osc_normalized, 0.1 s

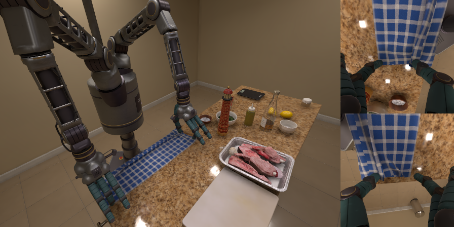R 95 -692 950, 9 -9 -99, 71 -70 13, 118, tips 0 -76 232, 37 164 207, 0 71 235, -37 164 207. L 526 -262 947, 7 -6 -100, -71 70 -9, 100, tips 0 65 232, 37 -164 206, 0 -63 235, -37 -164 207. Camera 466 -1155 1679, -4 84 -53, 100 1 -6

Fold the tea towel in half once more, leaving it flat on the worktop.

[0.002, -0.003, 0.001, 0.018, 0.001, 0.000, -0.10, 0.000, 0.000, 0.000, 0.000, 0.000, 0.000, 0.000, 0.000, 0.000, 0.000, 0.000, 0.000, 0.000, -0.001, -0.006, 0.014, 0.012, 0.000, 0.02, 0.000, 0.000, 0.000, 0.000, 0.000, 0.000, 0.000, 0.000, 0.000, 0.000, 0.000, 0.000]
